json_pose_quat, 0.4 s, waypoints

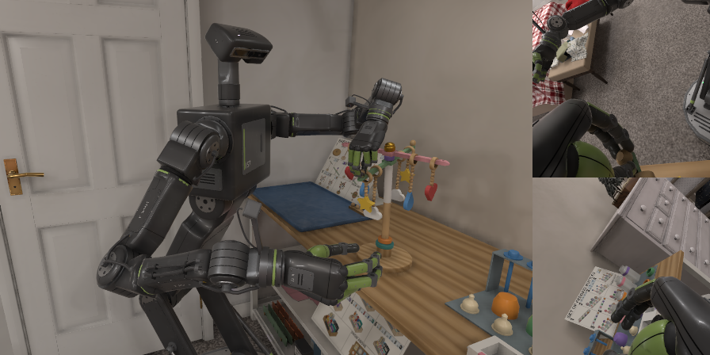R 460 -373 1100, 57 82 0, 82 -57 -8, 30, tips 15 24 125, 24 69 126, 6 69 125, -10 40 66, -22 39 59. L 402 38 1141, 6 16 -99, 38 91 17, 8, tips 16 -37 123, 24 -59 124, 6 -60 123, -10 -43 56, -22 -42 51. Base. Camera 510 -932 1383, -36 89 -27, 93 37 0
{"right": {"position": [0.460, -0.373, 1.100], "rotation": [0.352, -0.638, -0.302, -0.615], "gripper": 0.030, "thumb": [0.015, 0.024, 0.125], "index": [0.024, 0.069, 0.126], "middle": [0.006, 0.069, 0.125], "ring": [-0.010, 0.040, 0.066], "little": [-0.022, 0.039, 0.059]}, "left": {"position": [0.402, 0.038, 1.141], "rotation": [0.013, 0.195, 0.977, 0.084], "gripper": 0.008, "thumb": [0.016, -0.037, 0.123], "index": [0.024, -0.059, 0.124], "middle": [0.006, -0.060, 0.123], "ring": [-0.010, -0.043, 0.056], "little": [-0.022, -0.042, 0.051]}, "base": [0.000, 0.000, 0.000]}

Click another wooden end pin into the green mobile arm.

{"right": {"position": [0.461, -0.373, 1.100], "rotation": [0.349, -0.637, -0.304, -0.617], "thumb": [0.015, 0.025, 0.125], "index": [0.024, 0.070, 0.125], "ring": [-0.010, 0.040, 0.065], "little": [-0.022, 0.039, 0.060]}, "left": {"position": [0.407, 0.048, 1.146], "rotation": [0.031, 0.194, 0.979, 0.048], "gripper": 0.000, "thumb": [0.015, -0.054, 0.116], "index": [0.022, -0.050, 0.121], "middle": [0.005, -0.048, 0.118], "little": [-0.021, -0.042, 0.051]}, "base": [0.000, -0.001, 0.000]}
